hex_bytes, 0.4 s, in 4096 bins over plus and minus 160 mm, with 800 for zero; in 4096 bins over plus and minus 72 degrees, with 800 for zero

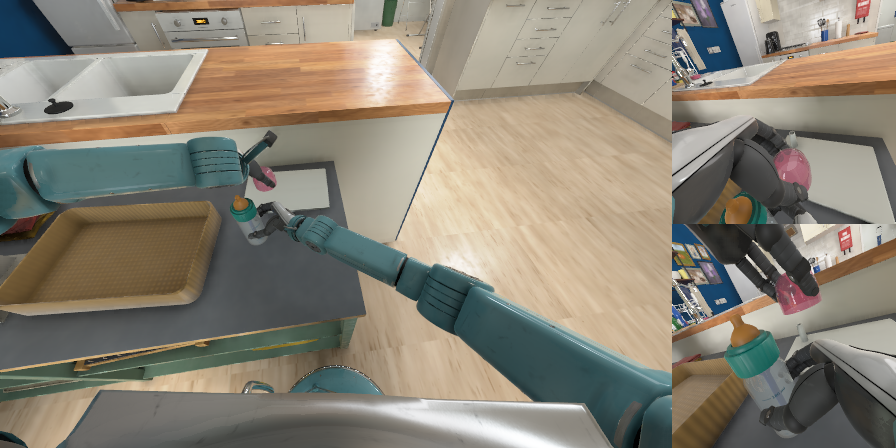R -223 500 357, -88 45 -11, -11 2 99, 50, tips 16 13 124, 21 77 125, 6 78 125. L -185 384 422, 32 88 36, 73 1 -69, 46, tips 15 -13 125, 22 -74 125, 4 -74 125. Base. Camera 561, 0 81 58, 100 0 0

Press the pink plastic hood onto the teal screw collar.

800800800800800800A258008008008008008008008008005E789151A7D7803865ACF800800800800800800800800800800800800
